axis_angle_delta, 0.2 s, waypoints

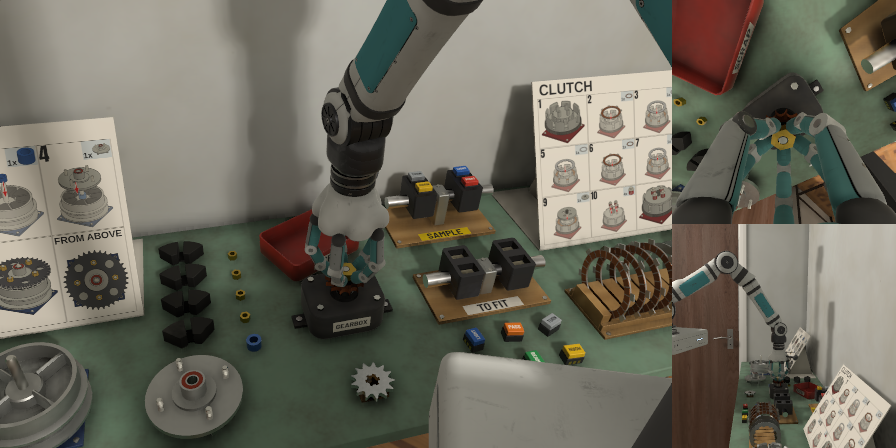R 507 316 98, 0 0 -100, -92 -40 0, 22, tips 0 -20 146, 18 -6 146, 11 15 146, -12 15 146, -20 -7 147. Base. Camera -124 272 664, 79 8 -61, 13 -99 4

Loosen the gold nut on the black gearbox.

position: 0.0 -0.1 0.0; rotation: 0.00 -0.16 -0.99 0.2; gripper: 0.8; thumb: 0.0 1.0 -0.5; index: -1.1 0.2 -0.6; middle: -0.6 -0.8 -0.5; ring: 0.7 -1.2 -0.7; little: 1.3 0.5 -0.7
base: 0.0 0.0 0.0
